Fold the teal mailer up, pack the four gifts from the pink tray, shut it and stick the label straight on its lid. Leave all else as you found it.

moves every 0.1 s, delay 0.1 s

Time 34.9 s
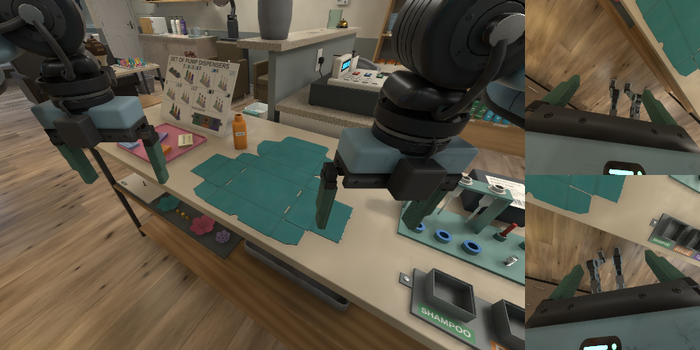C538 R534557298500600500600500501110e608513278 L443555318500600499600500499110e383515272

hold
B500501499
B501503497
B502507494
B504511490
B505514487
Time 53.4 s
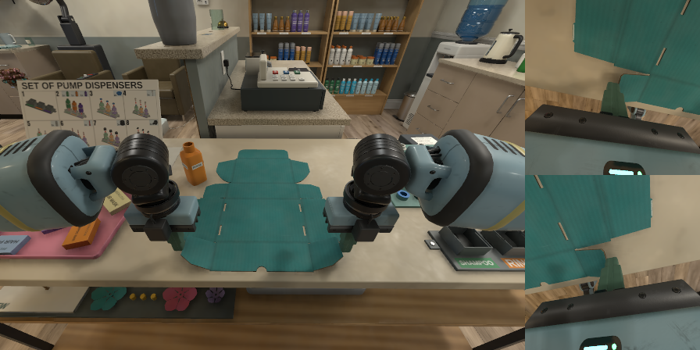C538 R542597314502600500600498500000e611544283 L456597314499600500600501500000e386545282

R510522500 L490522500e490507492
R507524500 L493523500
R501516500 L499516500
R496505500500500501500 L504505500500500499500
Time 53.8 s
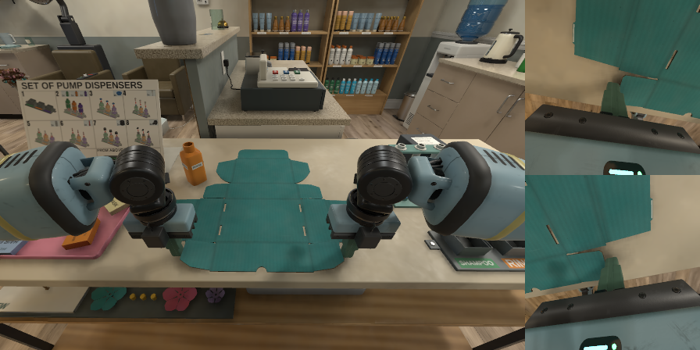C538 R545605314500600500600500500000e614548281 L453605314500600500600500500000e383548279

R493494501500500508500 L507494500500500492500
R493487500500500515500 L507486500500500485500
R489482500500500519500e517499485 L510481500500500482500
R486481500500500519500 L513481500500500481500
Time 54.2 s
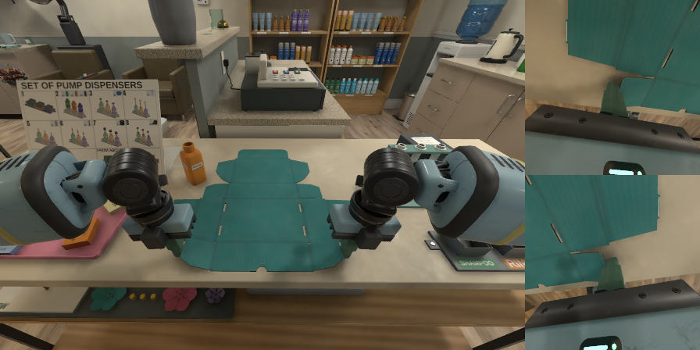C538 R542602314486599500599514500000e619549277 L455602314515599500599485500000e378549275

R481483500500500519500 L519484500500500481500
R477487500500500517500 L522488500500500483500
R476492500 L524491501
R476496501500500499500 L524496501500500500500
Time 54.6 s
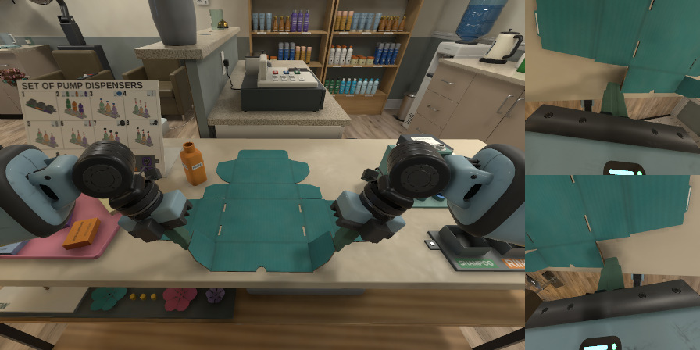C538 R535596314462593500593538500000e621551274 L463596314538593500593462500000e376551273

R476500501500500494500 L525499501501500506500
R476503500500500492500 L524503500500500509500e526493523
R478508500500500492500 L523508500500500508500e526493521
R480513500500500493500 L521513500500500507500
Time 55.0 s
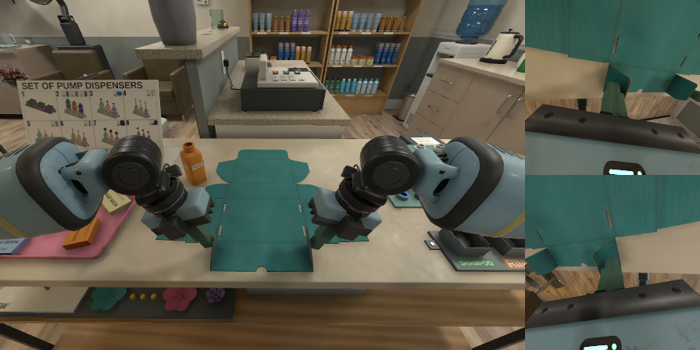C538 R524596314468595499595532500000e612550282 L473595314532595500595468500000e385550281

R484517500500500496500e483500511 L516517500
R488518500e489504506 L512518500
R494515501 L506515500
R497508500 L503508500
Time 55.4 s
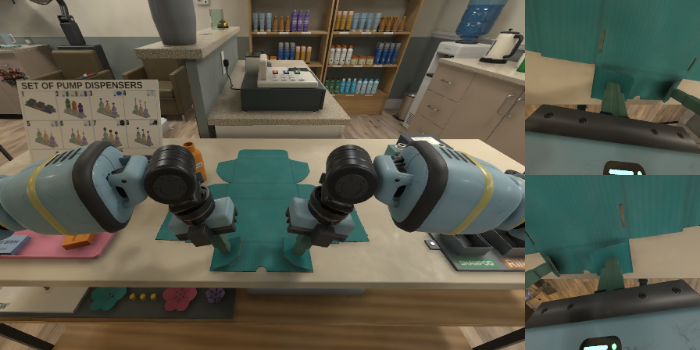C538 R517602314474597499597526501000e604550287 L480602314526597500597474500000e393551287

R501490500 L499490500
R505472500500500499500 L495472500500500501500
R510458500500500495500 L490458500500500505500
R513456499500500491500 L487456499500500508500
